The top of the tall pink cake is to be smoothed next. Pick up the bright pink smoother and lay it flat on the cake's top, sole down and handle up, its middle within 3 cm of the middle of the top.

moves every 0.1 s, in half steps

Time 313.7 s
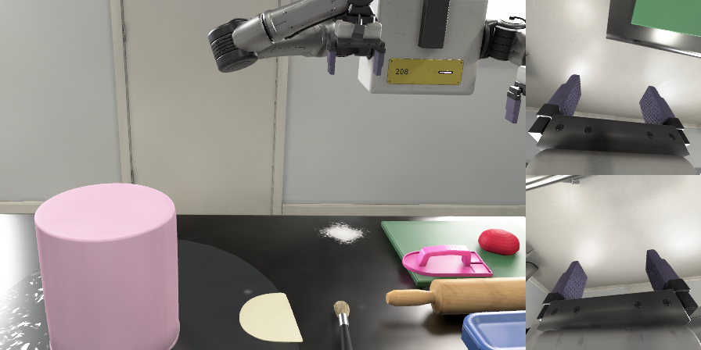C522 R552565575500600500400500496094e482556597 L647584550500600500400500496094e715571581

hold
B503500500
B509500500
B519500500
B529500500
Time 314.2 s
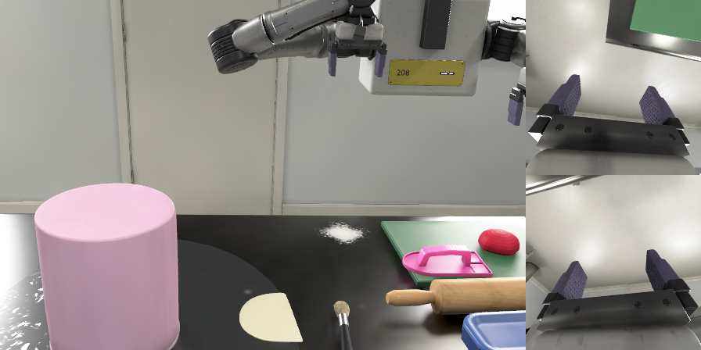C522 R552566570500600500400500496094e482556593 L648584545500600500400500496094e715571577

B539500500
B546500501
B553500501
B559500500
B563500500
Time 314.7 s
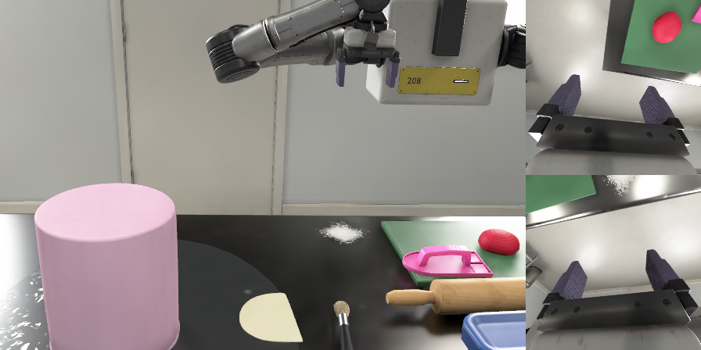C522 R553565542500600500400500496094e483556567 L649584517500600500400500495094e716571552

B567500501
B568500501
B569500500
B569500500
B566500500
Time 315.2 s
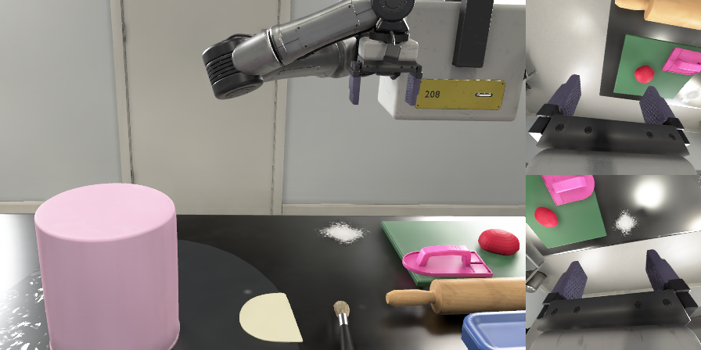C522 R555565505500600500400500495094e485556530 L651583480500600500400500495094e718571515

B563500501
B558500501
B552499500
B544499500
B537500500
